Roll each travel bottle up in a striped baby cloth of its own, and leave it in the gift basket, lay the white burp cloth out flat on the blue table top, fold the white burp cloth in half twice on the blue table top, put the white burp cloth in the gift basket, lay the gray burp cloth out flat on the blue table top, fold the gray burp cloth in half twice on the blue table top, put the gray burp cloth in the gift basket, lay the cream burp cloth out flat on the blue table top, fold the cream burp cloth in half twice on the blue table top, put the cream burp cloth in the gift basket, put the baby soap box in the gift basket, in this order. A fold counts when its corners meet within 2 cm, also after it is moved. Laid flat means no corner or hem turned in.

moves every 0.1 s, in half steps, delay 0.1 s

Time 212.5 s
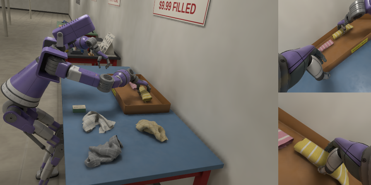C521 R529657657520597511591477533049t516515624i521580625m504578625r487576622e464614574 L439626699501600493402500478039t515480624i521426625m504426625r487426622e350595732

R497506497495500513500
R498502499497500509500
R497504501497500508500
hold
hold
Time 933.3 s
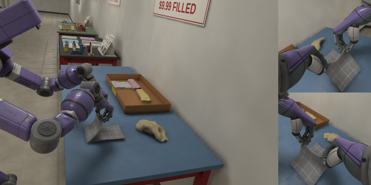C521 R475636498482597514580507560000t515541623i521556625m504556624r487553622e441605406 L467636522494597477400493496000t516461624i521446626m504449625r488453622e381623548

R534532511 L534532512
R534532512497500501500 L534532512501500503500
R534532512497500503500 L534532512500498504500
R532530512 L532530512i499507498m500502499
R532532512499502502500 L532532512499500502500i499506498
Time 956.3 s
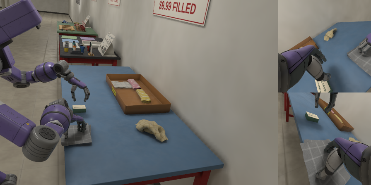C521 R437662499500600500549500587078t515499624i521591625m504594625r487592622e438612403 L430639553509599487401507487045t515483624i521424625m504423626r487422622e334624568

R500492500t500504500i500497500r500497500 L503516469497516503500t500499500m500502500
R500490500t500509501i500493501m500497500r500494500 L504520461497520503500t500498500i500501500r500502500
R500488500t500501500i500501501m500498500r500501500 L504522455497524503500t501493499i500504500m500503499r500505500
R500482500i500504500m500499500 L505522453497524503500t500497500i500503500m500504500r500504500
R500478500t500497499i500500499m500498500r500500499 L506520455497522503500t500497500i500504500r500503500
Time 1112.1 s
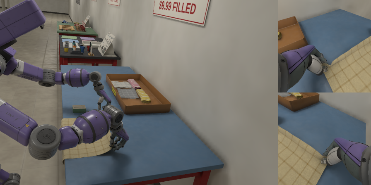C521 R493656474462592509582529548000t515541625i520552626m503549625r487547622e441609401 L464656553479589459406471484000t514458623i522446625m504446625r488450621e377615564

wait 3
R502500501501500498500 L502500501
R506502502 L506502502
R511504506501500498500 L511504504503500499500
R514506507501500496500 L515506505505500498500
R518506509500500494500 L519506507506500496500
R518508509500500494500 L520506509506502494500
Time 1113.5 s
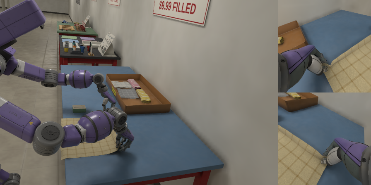C521 R502659478470595509584522549000t515541625i520552626m503549625r487547622e443610408 L473659557485593466404478484000t514458623i522446625m504446625r488450621e383614560

R520508509500500494500 L521508508506502496500
R518506509500500494500 L518506509506500496500
R516506508500500494500 L517506506504500495500
R512504507 L513504505503500497500
R510504502499500497500 L509504503503500497500
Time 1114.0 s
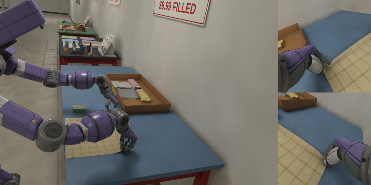C521 R506661480474596509585518550000t515541625i520552626m503549625r487547622e443609412 L477661559487594469403482484000t514458623i522446625m504446625r488450621e386613558

hold
R502500501501500498500
hold
hold
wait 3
R502502501 L504500501
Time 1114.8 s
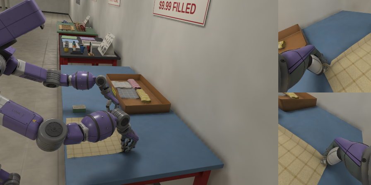C521 R507661480475596509585517550000t515541625i520552626m503549625r487547622e443609412 L478661559488595470403483483000t514458623i522446625m504446625r488450621e386613558

R506502502t502518493i500488495m501497498r500501500 L508500503t502491497i498508497m500502499r500499500
R508500503t501507497i501497498m501503499r500507500 L508500503t501499500i499501499m500498500r499494501
R508500503t500502499i501500499m501503500r500506500 L506502502t501505501i499497500m500496500r500492500
R506500502t500494500i500507500m500508501r500508500 L505500504t501511502i500491501m500492501r500492500
R506500502t500488499i499512499m500514500r501508499 L507500505t501512502i500491501r500492500
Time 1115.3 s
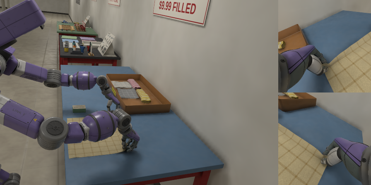C521 R508661481475596509585517550000t515540625i521554626m504554625r487553622e443609414 L479661560488595470403483483006t515463624i521442625m504441625r488442621e388612557

R510500502501500496500t500488499i499512499m500512500r501509500 L509500505501500496500t500507500i500495500r500494500
R514500503503500491500t500494500i500505500m500505500r500508500 L511500504505500491500t500502500
R514500503504500489500 L512500507508500490500
R514500503504500489500t500502500i500501500m500501500r499500500 L512498507508500490500r500499500
R514500503504500489500t500501500i500499500m500499500r500501500 L512498507506500489500
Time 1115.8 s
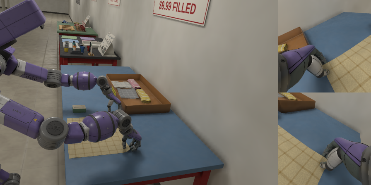C521 R512661481482598512586510550019t515530624i521564625m504564625r487563621e443609414 L482661561494596474402490483018t515470625i521437625m504437626r488436621e388612556

R514500503504500489500 L512500507507498488500
R514500503504500489500m500499500 L514500507507498488500
R513498505504498489500t500499500i500501500m500501500r500501500 L512500507506500489500t500501500i500498500m500498500r500499500
R511488504r500501500 L509490505
R508478501501500496500t500498500i500502500m500502500r500502500 L507478505t500502500i500498500m500498500r500498500
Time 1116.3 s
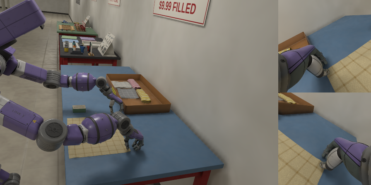C521 R516660482491598515586500551020t515530624i521564625m504564625r487565621e443610414 L486661563503598479402499482020t515470625i521435625m504435626r488435621e387613556

R506472500 L505470504t500502500
R506474500 L503472503
R504482501 L503482503
hold
hold
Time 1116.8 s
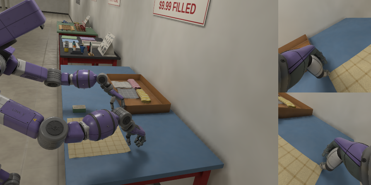C521 R517655483492598515586499551022t515528624i521565625m504566625r487566621e444608414 L487655564503598479402499482023t515472625i521435625m504434626r488434621e388611557

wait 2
B494500500
B485500500
B482500500
B489500500
hold
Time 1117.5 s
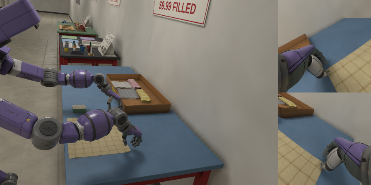C521 R510654480492598516586499551022t515528624i521565625m504566625r487566621e438608412 L481654562504598479402500482023t515472625i521435625m504434626r488434621e383611555

hold
hold
hold
hold
hold
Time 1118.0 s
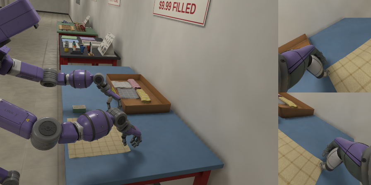C521 R511655481492598515586499551022t515528624i521565625m504566625r487566621e438608412 L482655562503598479402499482023t515472625i521435625m504434626r488434621e383611555

hold
R491498497t500499500i500501500m500501500 L491498497t500501500i500499500m500499500r500499500
R481494493499502497500t500498500i500502500m500502500r500502500 L481494493503498499500t500502500i500498500m500498500r500498500
R468490488i500502500m500502500 L470490489505498498500
R458488487499502496500t500497500i500503500m500502500r500503500 L460488481507498498500t500502500i500498500m500498500r500498500
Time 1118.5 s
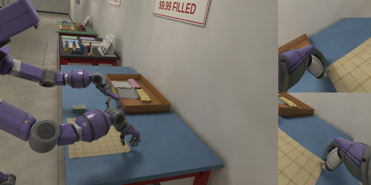C521 R508654479493599515587499550026t515527624i521567625m504567625r487568621e437610407 L478654561504598481402501481026t515474625i521433625m504433626r488432622e379613558

R447486483498504495500t500497500m500503500 L449486477508498496500t500503500i500497500m500497500r500498500
R439488480498504495500i500502500r500502500 L443486475508498496500t500502500i500498500
R436488477498504493500t500497500i500503500m500503500r500503500 L439488476508496496500t500503500i500497500m500497500r500497500
R438490477498506493500 L439490474508496496500
R437492479498506495500t500496500i500504500m500503500r500504500 L439492474508496496500t500504500i500496500m500496500r500496500
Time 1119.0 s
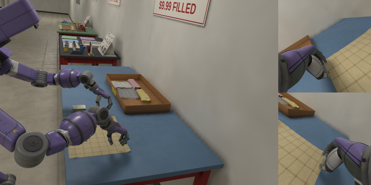C521 R493651474500599513588494546034t514523624i521571625m504571625r487572621e432613392 L464651555508599489403506478033t515477625i521429625m504429626r487428622e363618565

R435494479496504494500i500502500r500502500e480502455 L437494473508496496500t500502500i500498500m500498500r500498500
R435494479496504492500t501496500i500504500m500504500r500504500e482500457 L439496474508496496500t500504500i500496500m500496500r500496500
R434498478496504492500i500502500r500502500 L437498473508496496500t501502500i500498500m500499500r500498500
R435500479498506495500t500497500i500503500m500503500r500503500 L437498473507496498500t501504500i500496500m500497499r500496500
R437500479498506495500m500502500r500502500 L439500476505496498500t500502500i500499500r500499500
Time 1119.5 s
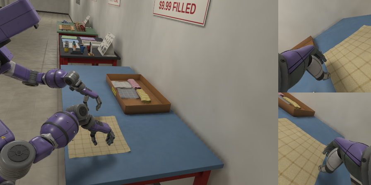C521 R476650468507599511590489542043t515518624i521576625m504576625r487576622e427615381 L447650548512599497404511475042t515481625i521424625m504425626r487424622e348620569

R435502479498506493500t500497500i500503500m500503500r500503500 L439504476505494498500t500504500i500497500m500496500r500497500e451494512
R433504480498504493500 L437506475506494496500t500502500m500498500
R435508479498506493500t500497500i500503500m500502500r500502500 L437506475506494496500t500503500i500497500m500497500r500497500
R435510479498506493500m500502500r500502500 L437508473504494495500
R437510479500506494500t500497500i500502500m500502500r500503500 L441510476504494495500t500503500i500497500m500497500r500497500
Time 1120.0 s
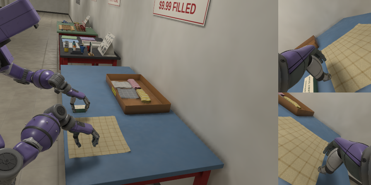C521 R459651462515598509591483537050t515514624i521580625m504579625r487580621e420618374 L431651542517599502406517470050t515485625i521421625m504420625r487420622e335619571

R435514479499506491500i500502500m500502500e476510478 L439514476506494494500
R440522478498506487500t500497500i500503500m500503500r500503500 L441520476509496488500t500503500i500497500m500497500r500497500
R444528480502504484500 L445528476510496484500
R459534485504502482500t500498500i500502500m500502500r500502500 L459534483508498484500t500502500i500498500r500498500
R472536490506500483500 L474538489506500483500t500502500m500499500
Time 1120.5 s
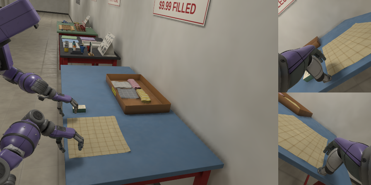C521 R445657457528596510590471533057t515511624i521583625m504583625r487584621e411622368 L417657536528595510410530468057t515489625i521417625m504417625r487417622e320620569

R483532494505498485500t500499500m500501500 L485534495505500487500e470504489
R491524497504498489500 L489524496503500491500
R496514499502500494500 L494512498502500494500
hold
R500500500
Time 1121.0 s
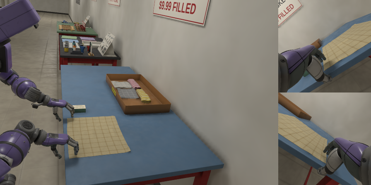C521 R443662456535593513587462532059t515510624i521583625m504584625r487584621e406624366 L415662535535593512413537469059t515490625i521416625m504416625r487416622e315621567

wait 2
R500504500 L500504500
R500510500 L500510500
R498512499 L498512499
R499512497 L498512499
R501512498 L498512499
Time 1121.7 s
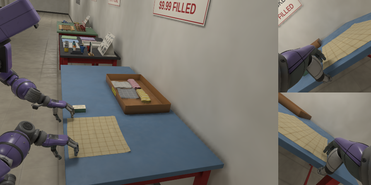C521 R442664456535593513587463532059t515510624i521583625m504584625r487584621e405624365 L415663535535593512413537469059t515490625i521416625m504416625r487416622e315622566

R500512500 L498512499
R500512500 L498512499
R500510500 L500510500
R500506500 L500506500
hold
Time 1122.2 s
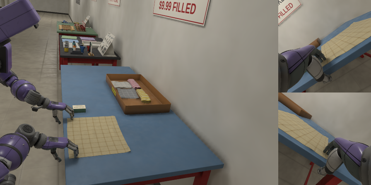C521 R443666456535593513587463532059t515510624i521583625m504584625r487584621e405625366 L414666535535593512413537469059t515490625i521416625m504416625r487416622e314623565

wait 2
R500502500 L500502500
hold
L500502500
R500504500
L500504500
Rm501500500
Lm500500501
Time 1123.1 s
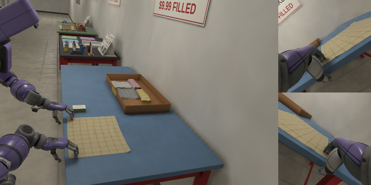C521 R442667456536593513587462532059t515510624i521584625m504585625r487584621e404625366 L414667535536593513413538469059t515490625i521416625m504416625r487416622e314623565

hold
Rm500499501
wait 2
R500504500501500498500m500498500 L500504500501500498500m500501500
R496506499502500494500 L496506499502500494500
R494506498503500491500i500499500 L494506498503500491500t500499500i500501500m500502500
R492506497504500489500 L492506497504500489500
R491506497505500485500t500503500m500499500r500496500 L491506497505500485500t500498500m500501500r500504500
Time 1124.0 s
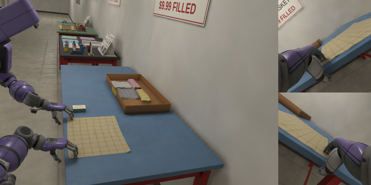C521 R442667456541590515584457531059t515510624i521584625m504584625r487584621e402626365 L414667535541590515415543470059t515490625i521416625m504415625r487416622e311624564

R491506497506500483500t501508500i500496500m500498500r500495500 L489508496506500483500t501492500i500505500m500502500r500506500
R491506497507500481500t500502500i500499500m500499500r500497500 L489508496507500481500t500499500i500501500m500501500r500503500
R491506497507500481500t500499500i500499500m500498500r500501500 L489506496505500481500t500495500i500505500m500503500r500504500
R489508496508500479500i500499500m500498500 L489508496506500479500t500502500i500501500r500498500
R489508496508500479500t500499500 L489510496508500479500
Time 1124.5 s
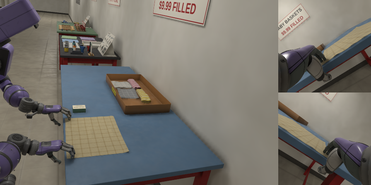C521 R440668455555581520576442528054t515513624i521582625m504583625r487581621e396629364 L411668534555581519423558473052t515485625i521419625m504418626r487422622e304626558

R491508497509500480500t500502500r500497500 L489510496508500479500t500502500i500501500m500502500r500498500
R491508497509500480500t500508500i500496500m500498500r500495500 L491510497508500479500
R491508497508500477500t500502500i500499500m500499500r500497500 L491510497508500477500t500498500m500501500r500503500
R491508497508500479500t500499500i500499500m500498500r500501500 L491510497508500479500t500492499i500504500m500503499r500505500
R492508497508500479500i500499500 L491510497508500479500t500498500i500502500m500501500r500503500
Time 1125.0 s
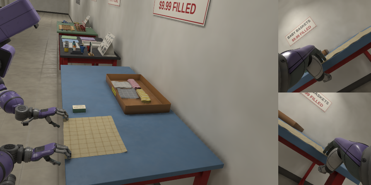C521 R438670454571566526562425523050t515516624i521581625m504581626r487578621e391632364 L409670533571566525438575478051t515484624i521419625m504418625r487422622e299629552

R494508498507500481500i500498500m500498500 L491508497507500481500t500493499i499506499m500504499r500503500
R494508498506500483500t500502500i500499500m500499500r500497500 L492508497506500483500t500501500i500501500m500501500r500499500
R494508498505500485500t500501500i500498500m500498500r500499500 L494508498505500485500t500503500i500503500m500503500r500498500
R494508498505500485500t500502500m500499500r500497500 L494508498504500484500m500503500
R494506498505500487500t500507499i500495499m500497499r500497500 L496508499503498486500i500504500
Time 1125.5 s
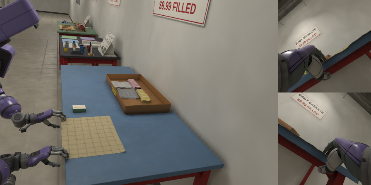C521 R437671454580552530549415518050t515516624i521581626m504581626r487578622e389635367 L407671532581552528451585483050t515484624i521419625m504419626r487422622e299632549

R496504499503500491500t500502500i500499500m500498499r500499500 L498506499503498492500m500504500
R500504500t500498500i500498500m500498500r500502500 Li500505500m500505499
R502504501i500498500m500498500r500503500 L499504502500500500500
Ri500497500m500497500 Li500505500m500506499
Ri500496500
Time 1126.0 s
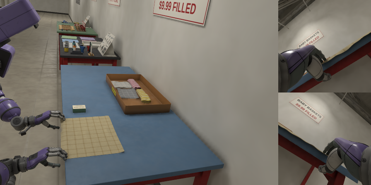C521 R436671454582548531545412517049t515516624i521580625m504580625r487578622e388636368 L407671532583548529455588484050t515485624i521420626m504420625r487422622e300633548

Li499506499
Rm500496500 Lm500506499
R502502501i500498500m500498500r500497500 L502502501t500499500i500502500m500502500r500504500
R502500501t500505500i500497500r500495500 L502500501t500494500i500504500
R504496501t500502500m500497500r500498500 L501496503t500498500i501500500m500501500r500502500
R504494499t500504500i500495500m500494500r500497500 L503494503t500496500i500499500r500503500
R504494499t500504500i500495500r500495500 L504492501t500497500i500503500m500502500
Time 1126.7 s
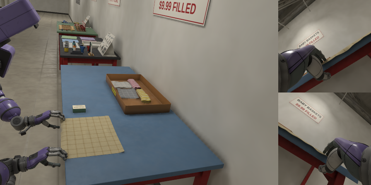C521 R436670454582548530545412517043t515519624i521577626m504577626r487575622e388636367 L407671532582549529454587484045t515481624i521421625m504421625r487425622e300633548

R502494501i500495500m500494500 L504492501t500492499i499506500m500503500
R502492501t500503500i500495500m500494499r500495500 L502492501t500499500i500502500r500502500
R502492501t500503500i500494500m500494499r500496500 L502492501t500497500i500505500m500507500r500505500
R502494501t500503500i500494500m500494500r500495500 L502492501i500509500m500511500r500505500
R502494501t500504500i500494500m500495500r500496500 L500492500t500497500i500511500m500511500r500505500
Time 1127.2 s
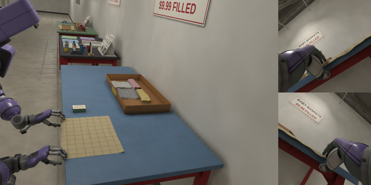C521 R437669454582548530545413517031t515524624i521570626m504570625r487568622e389635367 L408669532582549529454587484034t515476624i521426626m504427626r487430622e300632549

R502492501t500504500i500494500m500495500r500496500 L502492501t500497500i500506500m500506500r500505500
R504490501t500504500i500494500m500495500 L506492502t500497500i500505500m500505500r500505500
R508488503t500504500i500495500m500495500r500497500 L507490505t500497500i500505500m500505500r500505500
R509488503t500504500 L507488505t500496500
R508490503t500504500i500496500m500495500r500496500 L508488503t500496500i500505500m500504500r500504500
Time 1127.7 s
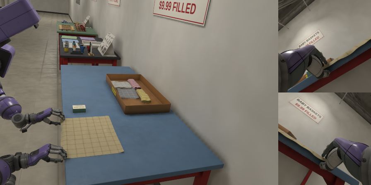C521 R438666454582548530545413517016t515530624i521561626m504562625r487562622e390634366 L409666533582549529454587484017t515471624i521439626m504439626r487438622e300632549

R502492501t500504500 L504490501t500496500
R498494499t500504500 L500494500t499496500
Rt500505499i500496499m500498499r500493500 Lt499496500
Rt500501500i500499500m500500499r500499500 Lt500497499i500503499m500502499r500505500
Rt500503499i500497499m500498499r500497500 Lt501493498i500507498m500504499r500508500
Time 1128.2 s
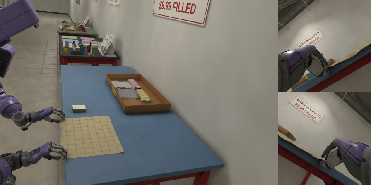C521 R438665454582548530545413517006t516536624i521557625m504557625r487556622e390634366 L409665533582549529454587484009t515466624i521442626m504442626r487441622e300631550

Rt500507497i499495498m500497499r500496500 Lt500497500i500501500m500502500r500501500
Rt499500500i500499500m500501501r500499500 L498500499t500497500i500501500m500501500r500503500
Rt500504499i500498499m500501500r500498500 Lt501492498i500504499m500502499
Rt501509497i500495498m500499499 Lt501486495i499509497m501505498r500504500
Rt502514495i499492497m500496498r500498500 Lt501489496
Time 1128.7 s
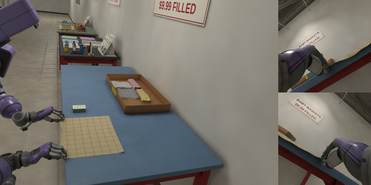C521 R438665454582548530545412517000t515540623i521554624m504556624r487553622e390634366 L409665533582549529454587484000t515460623i521446625m504447624r487448622e299631550

Rm500497499 Lt501489496m500503499r500502500
Lt502488495i500509496
R500498500r500499500 L500500500t502487495m500502499r500501500
R500494500i500492497m500498499 L500494500i500510496m500502499
R500490500 L500490500
R500492500 L500492500
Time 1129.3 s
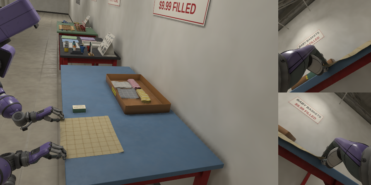C521 R438664454582548530545412517000t515541623i521554625m504554623r487551622e390634365 L409664533582549529454587484000t516458623i522446625m504448624r487451622e299631550

hold
hold
Rm500499500
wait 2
Rt501512496
Rr500499500
Ri499491497
Rt501512495m500499500
R502498501 L500498500
R506494502499500502500t502513495i500490496r500499500 L506494502499500502500
R511488504498498506500 L511490504498500506500
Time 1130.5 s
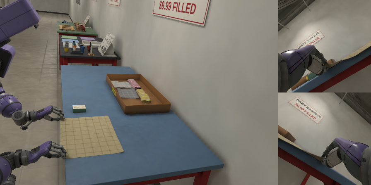C521 R438663455582549530546413517000t515541623i520554625m504553624r487550622e390633365 L409663533582549529454587484000t516458623i522446625m504448624r487451622e299631550

R519482507497498509500 L519482507497500508500
R524476509496498511500m500498499 L522474510496502511500
R530470511495498515500 L529468513493502514500
R534466512496496518500 L533464514492502516500
R536464513495496519500m500499500e536476494 L538462514493502519500
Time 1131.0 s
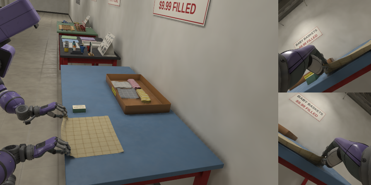C521 R445657457575559530555419521000t516542623i522554625m504552623r487549622e395630363 L416656536576559526444581480000t516458623i522446625m504448624r487451622e302629554

R538462514492498521500 L536462513492502521500
R538462514492498523500 L535462515490500522500
R538464514492498523500 L535464515490500522500
R538464514491500524500 L538466514491502524500
R539466516493500525500 L538466514491502524500
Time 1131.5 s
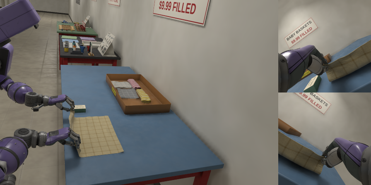C521 R454648460562573527568432527000t516542623i522554625m504552624r487549622e405624365 L424648539565573520431568475000t516458623i522446625m504448624r487451622e312625563

R539464516493500525500 L539466516489500526500
R539464514493498525500 L539466516489500526500
R538466514490498526500e551470523 L538466514489502524500e564474530
R539468514490500526500e552468527 L538466514489502524500
R541472517492500527500 L539472516489500526500
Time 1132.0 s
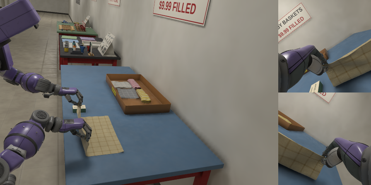C521 R463639464544587521581452532000t516542623i522554625m504552624r487549622e418618371 L434639543547587513418549471000t516458623i522446625m504449624r487451622e329619571

R541480517492500527500 L539482514489500526500
R541492515492498527500 L539492514489502526500
R541502515492498527500 L541502515489502526500
R541514515492500527500 L541514515489500526500
R543522518490500526500 L543522516489500526500r500501500
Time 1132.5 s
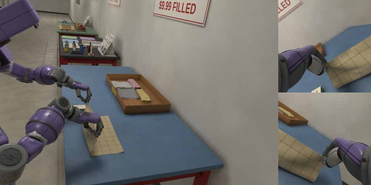C521 R473637468521597515590475535000t516542623i522554625m504552624r487549622e427613380 L443637546526597503409525468000t516458623i522446625m504448624r487451622e345617571

R543526516491500524500 L543526518489500524500
R541528515494500523500 L541526517490500522500
R541530515494500523500 L541528517490500522500
R541530515494500523500 L541530515490500522500
R541530515494500521500 L539532514492500521500
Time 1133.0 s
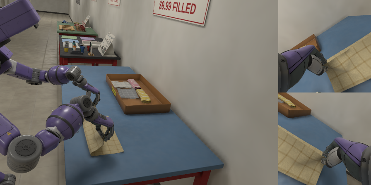C521 R484645472498600507593499537000t516543623i522554625m504552624r487549622e433612392 L454644550504600493406501467000t516458623i522446625m504449623r487451622e360617567

R539532514493500519500 L538532514493500519500
R537534516495500515500 L535532515493500514500
R535534515498502512500 L535534515494500511500
R536534513499502508500 L535534515495498507500
R536532513501500504500e509494533 L534534512496498505500
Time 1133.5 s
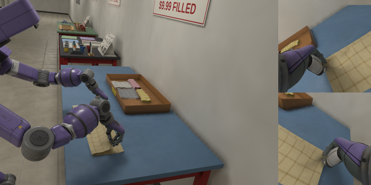C521 R493653476483598503592515536000t516543623i522554625m504552624r487549622e436612404 L463653554489598486407485468000t516458623i522446625m504449623r487452622e372616561

R532530512501500504500 L529530513
R526526510 L526526511499500502500
R519518507 L520518509
R513514505 L514514503
L506508502
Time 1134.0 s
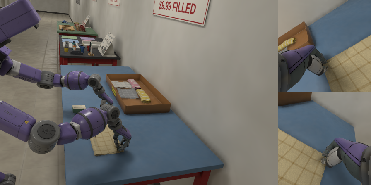C521 R500660478480598504592518536000t516543623i522555625m504552624r487549622e437611411 L470660557487598484407482467000t516458623i522446625m504449623r487452622e379615557

R502502501
hold
hold
R503502499 L502500501
R505502498t501507497i499493497m500501500r500502500 L504500501t500493497i499506497m500499500r500497500
Rt500497500i499501499m500506501r500508500 L506500502t500502500i499499499m500494501r500492500
